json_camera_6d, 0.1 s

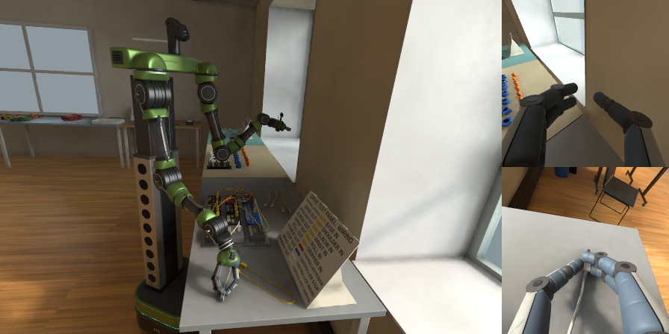R -98 451 915, -11 86 -49, -92 -27 -27, 1, tips 0 -10 144, 12 3 144, -12 12 146. L 243 -269 1788, 47 9 88, 83 30 -47, 23, tips 0 21 145, 12 -20 146, -12 -20 146. Base. Camera 738, 5 -95 -32
{"right": {"position": [-0.098, 0.451, 0.915], "rotation": [0.366, -0.427, -0.827, -0.924, -0.270, -0.269], "gripper": 0.001, "thumb": [0.000, -0.010, 0.144], "index": [0.012, 0.003, 0.144], "middle": [-0.012, 0.012, 0.146]}, "left": {"position": [0.243, -0.269, 1.788], "rotation": [0.308, -0.949, -0.073, 0.826, 0.305, -0.474], "gripper": 0.023, "thumb": [0.000, 0.021, 0.145], "index": [0.012, -0.020, 0.146], "middle": [-0.012, -0.020, 0.146]}, "base": [0.000, 0.000, 0.000]}

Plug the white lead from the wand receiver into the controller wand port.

{"right": {"position": [-0.098, 0.450, 0.914], "rotation": [0.366, -0.426, -0.828, -0.924, -0.270, -0.269], "gripper": 0.000, "thumb": [0.000, -0.002, 0.140], "index": [0.012, 0.000, 0.143], "middle": [-0.012, 0.004, 0.142]}, "left": {"position": [0.243, -0.269, 1.788], "rotation": [0.308, -0.949, -0.073, 0.826, 0.305, -0.474], "gripper": 0.024, "thumb": [0.000, 0.021, 0.145], "index": [0.012, -0.020, 0.146], "middle": [-0.012, -0.020, 0.146]}, "base": [0.000, 0.000, 0.000]}
